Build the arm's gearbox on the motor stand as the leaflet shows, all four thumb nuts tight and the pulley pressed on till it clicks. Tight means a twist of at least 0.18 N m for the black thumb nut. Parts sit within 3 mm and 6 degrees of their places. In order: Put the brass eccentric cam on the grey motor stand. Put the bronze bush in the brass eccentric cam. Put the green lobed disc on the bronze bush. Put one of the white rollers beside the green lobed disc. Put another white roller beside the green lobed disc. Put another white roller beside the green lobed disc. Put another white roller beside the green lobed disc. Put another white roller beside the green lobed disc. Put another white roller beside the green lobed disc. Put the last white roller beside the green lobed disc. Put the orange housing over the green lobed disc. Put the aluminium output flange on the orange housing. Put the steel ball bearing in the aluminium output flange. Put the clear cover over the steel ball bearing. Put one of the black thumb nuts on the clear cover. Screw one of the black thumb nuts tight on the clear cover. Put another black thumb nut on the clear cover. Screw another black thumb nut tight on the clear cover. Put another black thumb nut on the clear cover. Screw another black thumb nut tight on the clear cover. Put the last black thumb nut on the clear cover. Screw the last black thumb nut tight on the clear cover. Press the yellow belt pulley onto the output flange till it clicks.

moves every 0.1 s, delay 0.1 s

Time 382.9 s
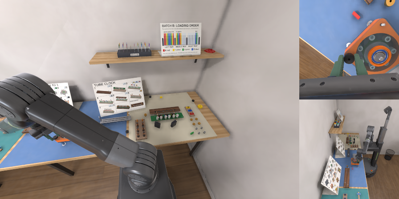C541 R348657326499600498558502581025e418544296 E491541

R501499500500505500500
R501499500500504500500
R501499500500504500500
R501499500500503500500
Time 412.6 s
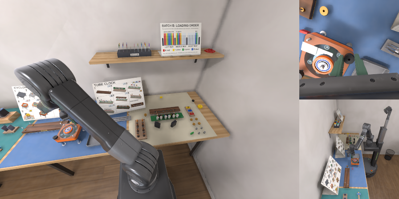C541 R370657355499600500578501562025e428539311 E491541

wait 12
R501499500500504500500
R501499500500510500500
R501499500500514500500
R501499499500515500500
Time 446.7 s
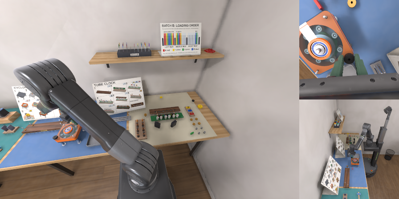C541 R370657355499600500540500592025e428539311 E491541

R501499500500539500500
R501499499500539500500
R501499499500539500500
R501499499500539500500
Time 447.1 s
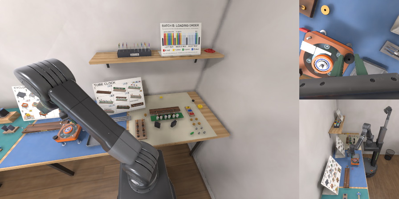C541 R370657355500600501585500553025e427539311 E491541

R501499499500539500500
R501499499500539500500
R501499499500539500500
R501499499500539500500
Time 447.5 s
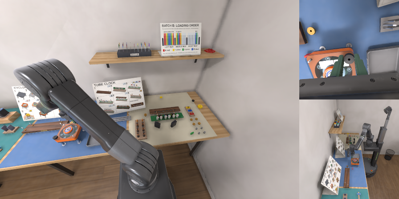C541 R370657355500600501600500497025e427539311 E491541

R501499499500539500500
R501499499500539500500
R501499499500539500500
R501499499500539501500
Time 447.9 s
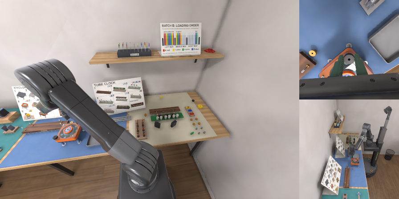C541 R370657355501600500581500441025e427540311 E491541

R501499499500539501500
R501499499500539500500
R501499499500539500500
R501499499500531500500
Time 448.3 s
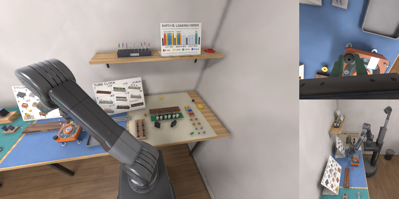C541 R370657355500600500534500406025e427540311 E491541

R501499499500515500500
hold
hold
R501499499500500500514
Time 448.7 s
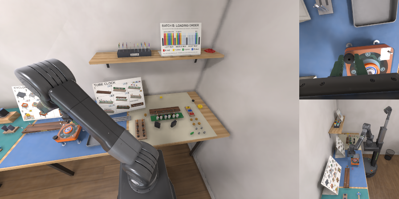C541 R370657355501600500513500401025e427540311 E491541

hold
hold
hold
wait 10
R501499500500493500500
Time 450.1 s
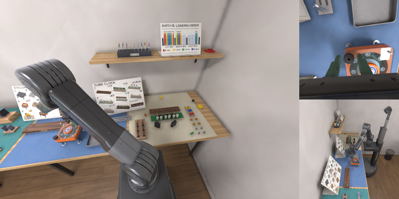C541 R370657355501600500513500401039e427540311 E491541

R501499500500481500500
R501499500500472500500
R501499499500470500500
R501499499500470500500
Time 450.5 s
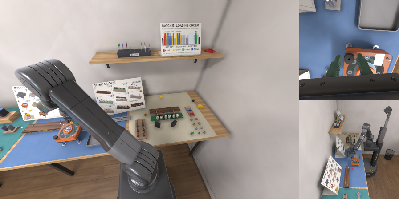C541 R370657355501600500543500410039e427540311 E491541

R501499499500470500500
R501499500500470500500
R502499500500469500500
R502499500500469500500
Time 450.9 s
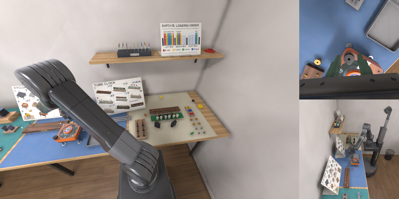C541 R370657355501600501579500438039e427540311 E491541

R501499500500470501500
R501500499500470501500
R501500499500470500500
R500499499500470500500
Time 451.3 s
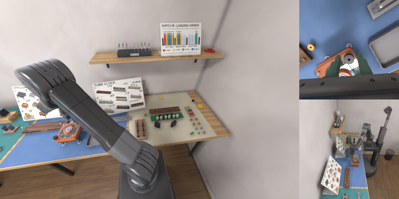C541 R370657355500600501598500481039e427539311 E491541

R501499500500470500500
R501499500500470500500
R501499500500470500500
R501499499500470500500
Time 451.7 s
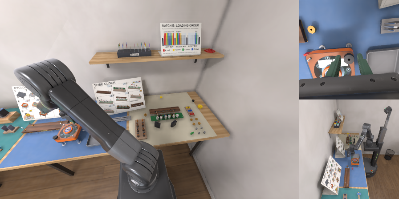C541 R370657356500600500596500526039e427539311 E491541

R501499499501470500500
R501499499501469500500
R501499499500469500500
R501499500500470500500
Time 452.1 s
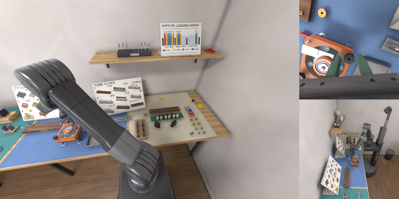C541 R370657355499600501574500567039e428539311 E491541

R501499500500470500500
R501500499500470500500
R501500499500470500500
R502499499500470500500
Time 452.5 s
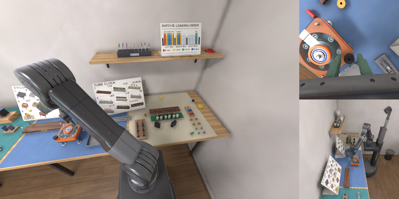C541 R370657355499600500536500593039e428539311 E491541

R502499500500470500500
R501499500500470500500
R500499500500476500500
R501499499
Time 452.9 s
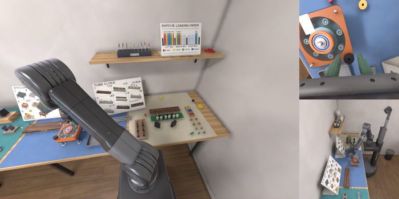C541 R370657355499600500492500600039e428539311 E491541

R501499499500498500500
R501499499
hold
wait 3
R501499500500500500493
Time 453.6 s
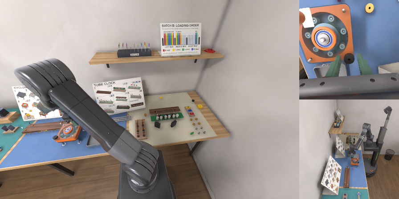C541 R370657355499600500487500599039e428539311 E491541

hold
hold
R501499499501500500504
R501499499501500500493
hold
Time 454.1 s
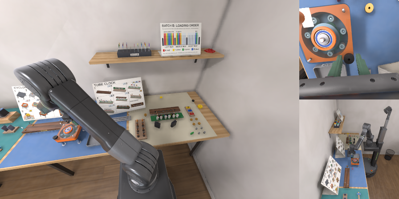C541 R370657355500600501487499599032e428539311 E491541

hold
hold
hold
R501499500500500500493
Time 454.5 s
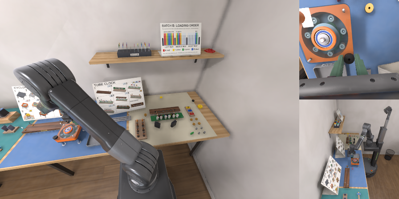C541 R370657355500600501487499599026e428539311 E491541

hold
hold
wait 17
R501499499500509501500
R501500499500525501500
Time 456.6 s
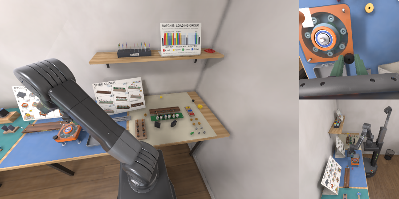C541 R370657355499600501492499600025e428539311 E491541

R501500500500535500500
R501500500499538500500
R501499500500539500500
R501499499500540500500
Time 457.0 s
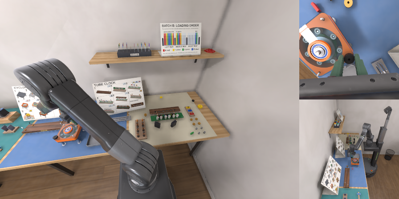C541 R370657355500600501547500588025e427539311 E491541

R501499499500539500500
R501499499500539500500
R501499499500539500500
R501499499500539500500
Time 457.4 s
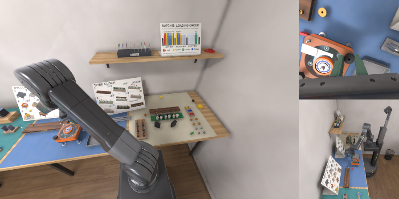C541 R370657355500600501588500547025e427539311 E491541

R501499499500539501500
R501499499500539501500
R501499499500539500500
R501499499500539500500
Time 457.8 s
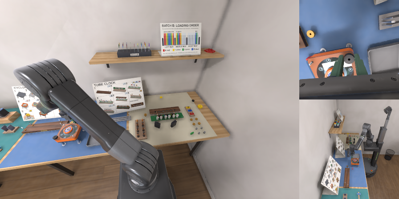C541 R370657355500600501599500489025e427539311 E491541

R501499499500539500500
R501499499500539500500
R501499499500539500500
R501499499500539501500
